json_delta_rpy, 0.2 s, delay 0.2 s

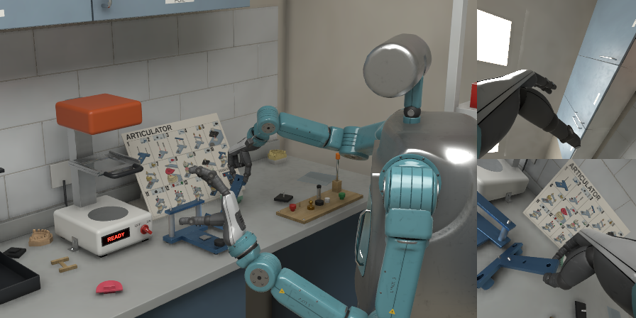R 537 -449 1057, 0 0 -100, 86 -52 0, 17, tips 15 24 124, 15 67 126, 6 45 63. L 497 218 1236, 97 -6 23, 23 8 -97, 96, tips 15 12 123, 21 -106 124, 4 -106 125. Base. Camera 100 1516 1735, 21 -93 -29, -98 -22 -1

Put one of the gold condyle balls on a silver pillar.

{"right": {"position": {"x": -8.9, "y": -14.9, "z": -15.0}, "grip": 0.02}}
